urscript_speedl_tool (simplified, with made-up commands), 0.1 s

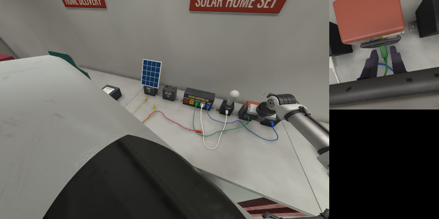R 501 492 423, 17 89 42, 93 1 -38, 26. Base. Camera 547, 0 71 70, 100 0 0

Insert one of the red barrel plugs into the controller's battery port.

speedl(in_tool([-0.037, -0.090, -0.156, -0.11, -0.01, 0.24]), a=5)
rq_move(195)
set_base([0.000, 0.000, 0.00])
